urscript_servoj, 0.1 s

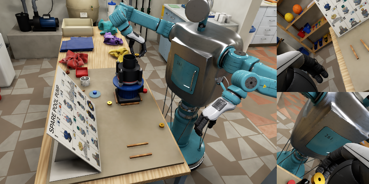R joints 122 41 -95 99 144 -96 -88, 388 -157 271, 0 0 -100, -87 50 0, 19, tips 16 30 124, 24 65 125, 7 63 125. L joints 99 94 -74 129 78 -71 37, 432 391 213, 0 0 -100, -100 1 0, 47, tips 15 -16 125, 24 -78 126, 7 -78 125. Torso joints 244. Base. Camera 954 649 735, -48 -65 -59, -83 55 7
servoj([2.1242, 0.7120, -1.6666, 1.7218, 2.5219, -1.6745, -1.5420]) # right
rq_move(205) # right
set_thumb([0.016, 0.030, 0.124]) # right
set_index([0.024, 0.065, 0.125]) # right
set_middle([0.007, 0.063, 0.125]) # right
servoj([1.7274, 1.6483, -1.2937, 2.2580, 1.3540, -1.2331, 0.6463]) # left
rq_move(130) # left
set_thumb([0.015, -0.016, 0.125]) # left
set_index([0.024, -0.078, 0.126]) # left
set_middle([0.007, -0.078, 0.125]) # left
set_torso([0.244])
set_base([0.000, 0.000, 0.0000])

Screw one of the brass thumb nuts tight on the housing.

servoj([2.1170, 0.7182, -1.6740, 1.7361, 2.5031, -1.6720, -1.5389]) # right
rq_move(245) # right
set_thumb([0.017, 0.044, 0.121]) # right
set_index([0.023, 0.058, 0.123]) # right
set_middle([0.006, 0.056, 0.122]) # right
rq_move(129) # left
set_thumb([0.015, -0.015, 0.125]) # left
set_index([0.024, -0.077, 0.126]) # left
set_base([0.000, 0.000, -0.0004])
